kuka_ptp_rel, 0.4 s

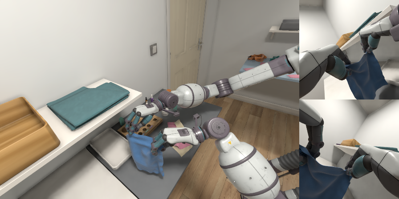R joints 72 14 -51 82 52 -19 -6, 883 199 267, 49 57 -66, 43 50 75, 0, tips 20 50 153, 30 61 155, 6 59 154. L joints 39 27 -25 122 -31 -77 60, 748 256 242, 63 23 -75, -63 -42 -66, 0, tips 22 -53 151, 30 -69 154, 6 -65 152. Torso joints 483. Base. Camera 632 605 755, 27 -78 -57, -96 -27 -9

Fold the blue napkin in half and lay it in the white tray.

R: PTP_REL {A1 -0.60, A2 -1.75, A3 0.12, A4 -3.40, A5 -0.22, A6 5.70, A7 -1.48}
L: PTP_REL {A1 2.76, A2 -3.75, A3 -3.78, A4 -5.79, A5 -13.92, A6 -5.30, A7 1.41}
